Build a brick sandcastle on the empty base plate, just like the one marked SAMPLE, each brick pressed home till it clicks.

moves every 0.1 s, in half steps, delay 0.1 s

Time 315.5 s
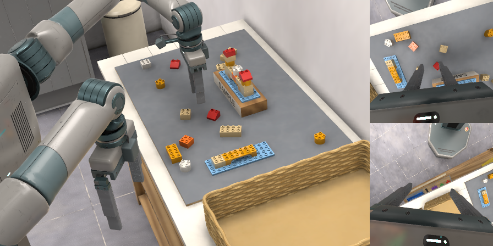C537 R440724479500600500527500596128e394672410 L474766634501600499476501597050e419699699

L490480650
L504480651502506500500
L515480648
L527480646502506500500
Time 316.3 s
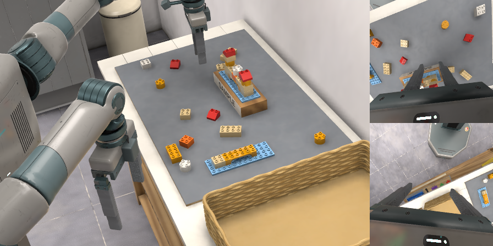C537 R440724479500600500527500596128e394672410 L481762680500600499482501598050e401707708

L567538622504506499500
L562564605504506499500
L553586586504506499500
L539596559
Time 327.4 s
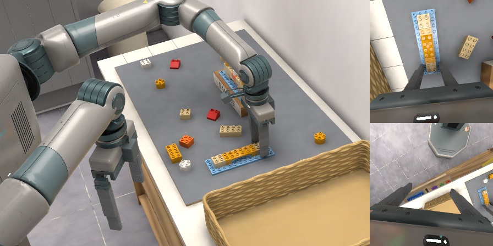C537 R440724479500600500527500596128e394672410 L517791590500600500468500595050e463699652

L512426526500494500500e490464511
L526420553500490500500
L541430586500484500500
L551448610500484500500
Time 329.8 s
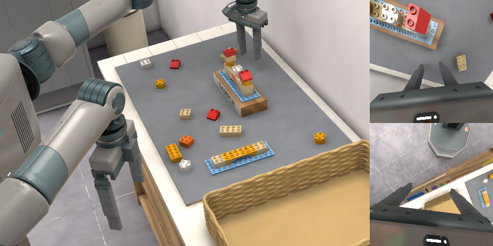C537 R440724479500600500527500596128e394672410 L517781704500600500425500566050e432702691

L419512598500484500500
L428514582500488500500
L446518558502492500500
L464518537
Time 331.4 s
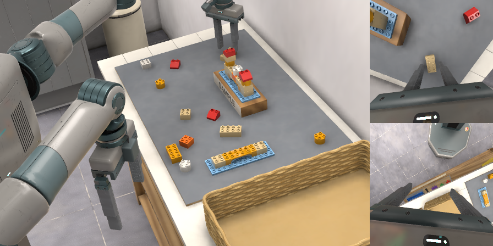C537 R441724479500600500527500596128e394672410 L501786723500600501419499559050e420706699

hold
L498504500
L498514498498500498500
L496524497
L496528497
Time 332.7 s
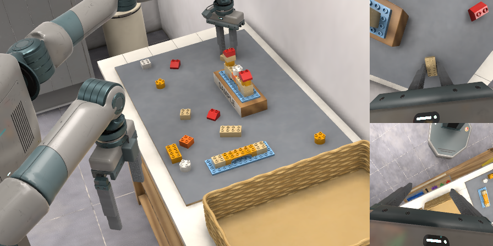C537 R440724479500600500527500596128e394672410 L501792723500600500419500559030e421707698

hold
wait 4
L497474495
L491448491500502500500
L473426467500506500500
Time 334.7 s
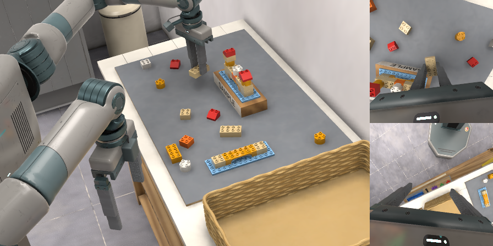C537 R440724479500600500527500596128e394672410 L474776672501600501436500577030e398709709

L475498342498518502500
Re502500500 L485498342498518502500e591464462
L493498341498518502500
L503496342500518502500
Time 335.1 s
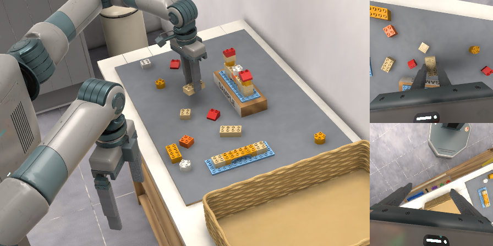C537 R441724479500600500527500596128e394672410 L471776647500600501444500583030e411705704

L511496344500518502500
L519496345498518502500
L527498346498518500500e627460405
L534498350498518500500e625458392
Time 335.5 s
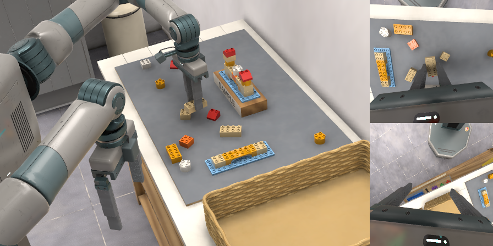C537 R441724479500600500527500596128e394672410 L473775623500600501452499588030e430698692

L542500351498516500500
L549502358498516500500
L552504365498516500500
L550510378498516500500
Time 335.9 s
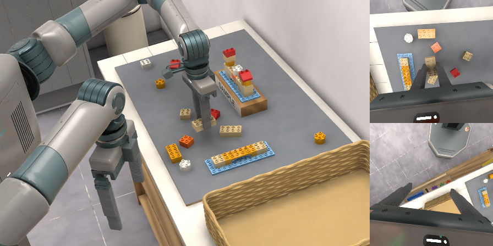C537 R441724479500600500527500596128e394672410 L480776601499600501460499592030e448693674

L547516394500514498500
L540524415498510498500
L531530436498508498500
L521532461e527512456
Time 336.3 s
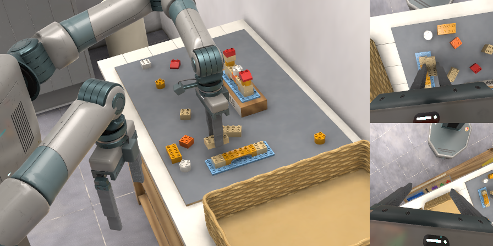C537 R441724479500600500527500596128e394672410 L488779584499600501467499594030e458694660

L510530477
L504520490
hold
hold
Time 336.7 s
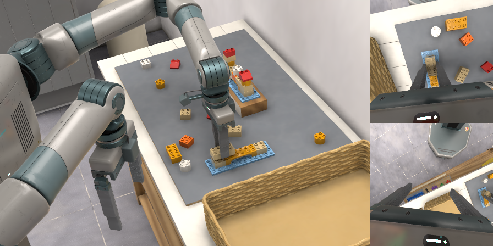C537 R440724479500600500527500596128e394672410 L490783580500600500468500595030e460695657

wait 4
L498500502
hold
hold
L500500502
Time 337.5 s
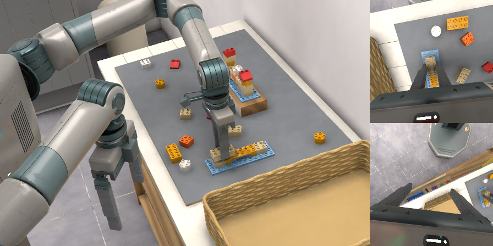C537 R440724479500600500527500596128e394672410 L490784581500600500468500595030e460695657

hold
L500502502
L498502500
L498504500
L498504500
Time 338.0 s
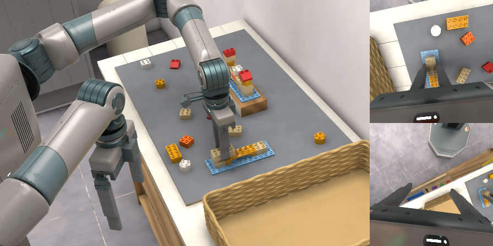C537 R440724479500600500527500596128e394672410 L490784581500600500468500595030e460695657

L498508500
L498512500
L498520500
L498526500
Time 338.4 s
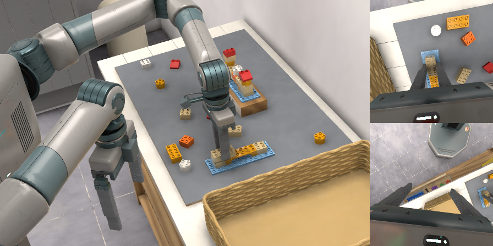C537 R440724479500600500527500596128e394672410 L490785581500600500468500595030e460696657

hold
L498526502
hold
hold
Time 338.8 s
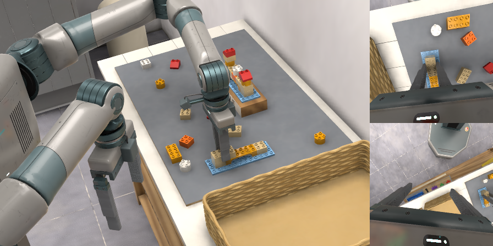C537 R440724479500600500527500596128e394672410 L490786581500600500468500595030e460696657

L496512501
L496504501
L496498499
L496494499
hold
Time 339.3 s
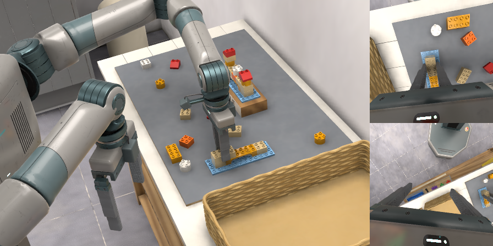C537 R441724479500600500527500596128e394672410 L490786581500600500468500595030e460696657

hold
L498494500
hold
hold
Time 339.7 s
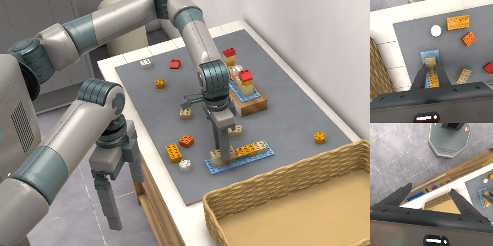C537 R440724479500600500527500596128e394672410 L490785581500600500468500595030e460696657

hold
L498500500
L498504500502500500520
hold
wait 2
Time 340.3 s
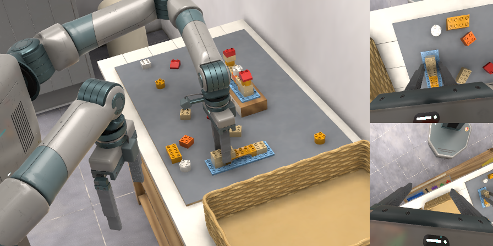C537 R440724479500600500527500596128e394672410 L490786581499600501468499595050e460696657

hold
hold
L498478502
L495456503500498498500
L486434512498488498500e485466518
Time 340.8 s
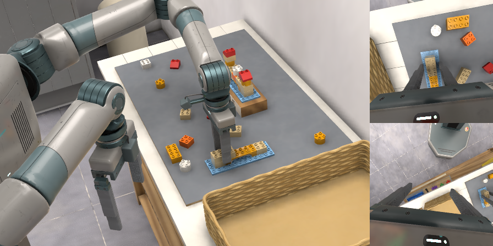C537 R441724479500600500527500596128e394672410 L490784581499600501468499595050e460695657

L472426524500474498500
L452442545500464500500
L433466562500456500500
L421496574500454500500
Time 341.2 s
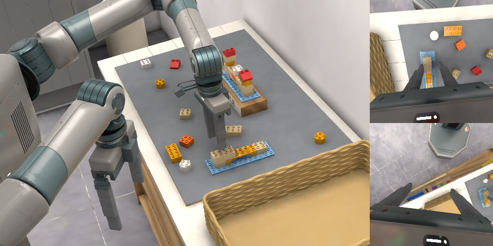C537 R440724479500600500527500596128e394672410 L484775586500600501453500588050e455691664

L416516580500452500500
L417530578500452500500e441522580
L419538576500454502500e439524575
L428540567500460502500
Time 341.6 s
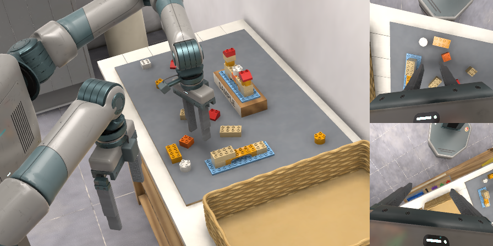C537 R440724479500600500527500596128e394672410 L472778599501600500432500573050e445694678

L438538557500466502500
L455534539500478500500
L472530524
L484520512
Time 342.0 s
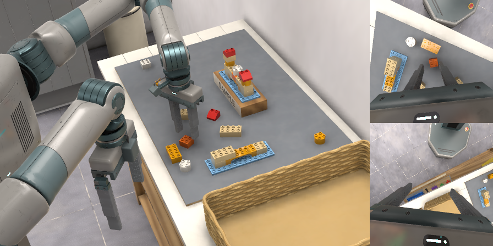C537 R440724479500600500527500596128e394672410 L464784606500600500422500562050e438698685

hold
hold
hold
hold
L498508500500498500500
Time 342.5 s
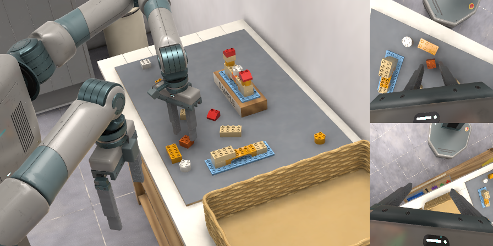C537 R440724479500600500527500596128e394672410 L463786607500600500422500562050e438699686

L500518500
L500528500
L500532500
L498528500
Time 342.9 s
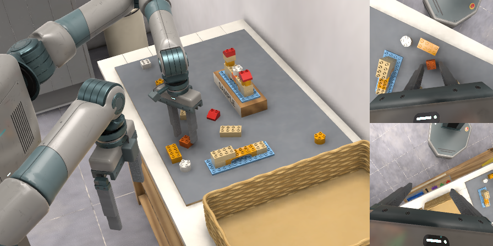C537 R441724479500600500527500596128e394672410 L463789607500600500421500561050e439700685

L498520498
L498512498500500500500
hold
hold
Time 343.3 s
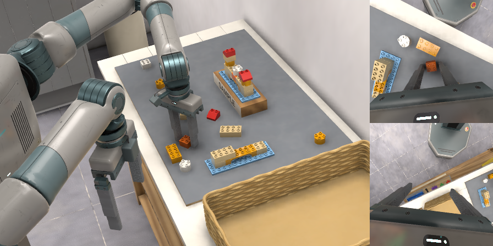C537 R440724479500600500527500596128e394672410 L463792607500600500421500561050e439701685

L498498500500500500460
L498498500500500500460
L498498500500500500460
L498498500500500500490
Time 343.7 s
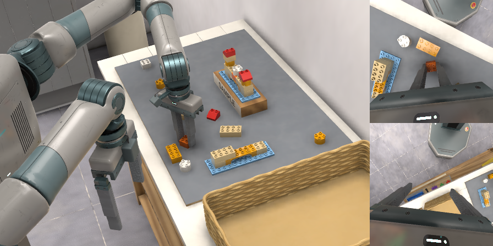C537 R440724479500600500527500596128e394672410 L463792607500600500421500561030e439701685

L498498500500500500490
L498498500500500500490
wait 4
L502478500
L510460500500504500500
L541442498500516500500
L574434496500528500500e517468481
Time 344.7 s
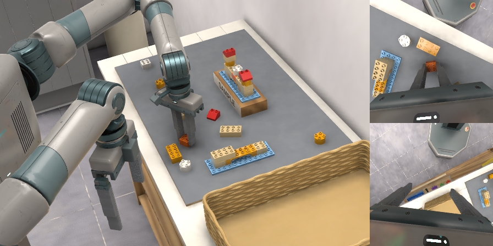C537 R441724479500600500527500596128e394672410 L464789607500600500422500562030e439700685

L602434486502538500500e534460463
L618436474500544500500e547460447
L620440457500546498500
L617446440500546498500
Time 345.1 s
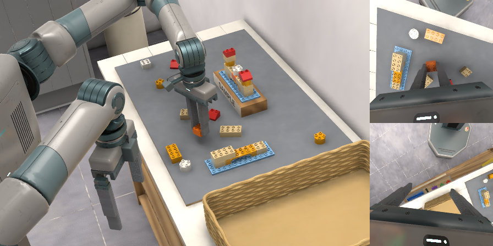C537 R441724479500600500527500596128e394672410 L480779605499600500436499576030e445694678

L606458422500546498500
L593472412500544498500
L571500414500540498500
L552524427500534498500e552504417
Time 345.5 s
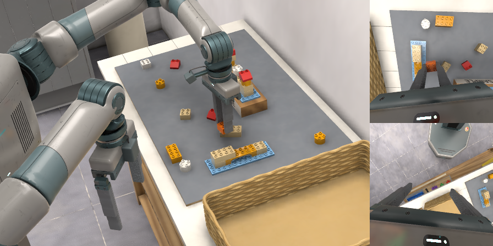C537 R441724479500600500527500596128e394671410 L497773593499600500456499590030e456691663

L530544450500524498500e536514443
L515552472
L506548487
L501538496
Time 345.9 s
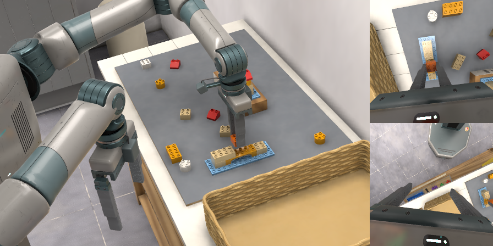C537 R440724479500600500527500596128e394672410 L502780585499600501468499595030e460694656

L498524500
hold
hold
L498500500
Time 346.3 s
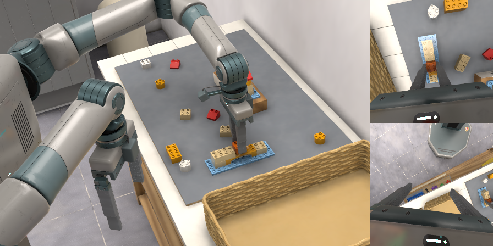C537 R440724479500600500527500596128e394672410 L502784585500600501468499595030e461695656

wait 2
L496498497
L494498497498500500500
L494500497
L496502499
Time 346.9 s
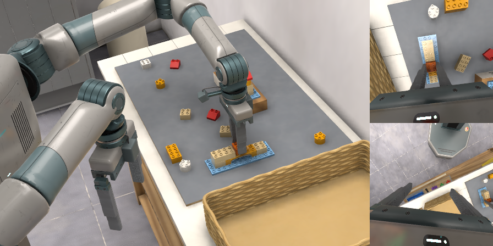C537 R440724479500600500527500596128e394672410 L502784585500600500468500595030e460696656

L496504499
L498504500
L498508500
L498512500
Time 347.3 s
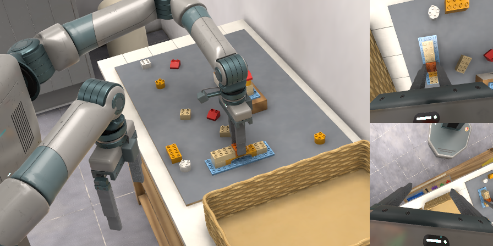C537 R440724479500600500527500596128e394672410 L501785585500600500468500595030e460696656

L498518500
L498524500
L498524500
L498520502
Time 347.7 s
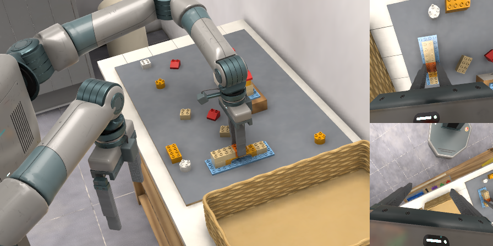C537 R440724479500600500527500596128e394672410 L501786585500600500468500595030e461697656

hold
hold
L498512502
L498504502
L498498502
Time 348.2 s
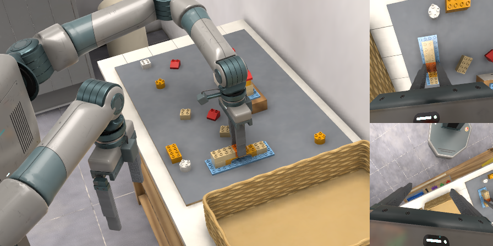C537 R440724479500600500527500596128e394672410 L501786585500600500468500595030e461697656

L498494500
L498492500
hold
hold
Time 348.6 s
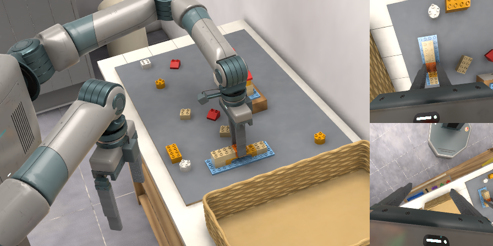C537 R441724479500600500527500596128e394672410 L502786585500600500468500595030e461697656

hold
hold
hold
L498502500
L498504500500500500520
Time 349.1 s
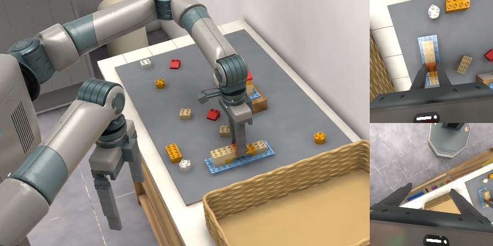C537 R441724479500600500527500596128e394672410 L502785585500600500468500595030e460697656

hold
hold
hold
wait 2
L498476502
